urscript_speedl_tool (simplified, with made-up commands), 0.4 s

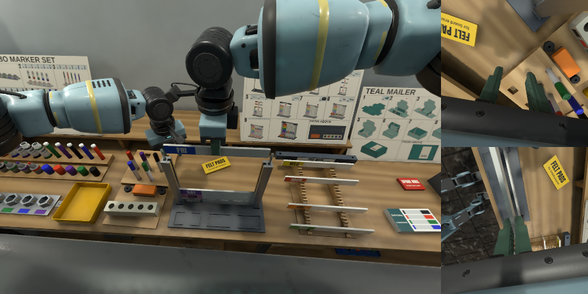R -11 323 286, 0 100 0, 5 0 100, 5. L -166 485 402, 0 100 0, -88 0 -48, 37. Base. Head 4 48. Camera 627, 0 74 67, 100 0 0

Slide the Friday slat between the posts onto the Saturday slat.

right: speedl(in_tool([0.001, 0.000, 0.045, 0.00, 0.00, 0.00]), a=5)
right: rq_move(255)
left: speedl(in_tool([0.000, 0.000, 0.000, 0.00, 0.00, 0.00]), a=5)
left: rq_move(170)
set_base([0.000, 0.000, 0.000])
set_head([0.00, 0.00])
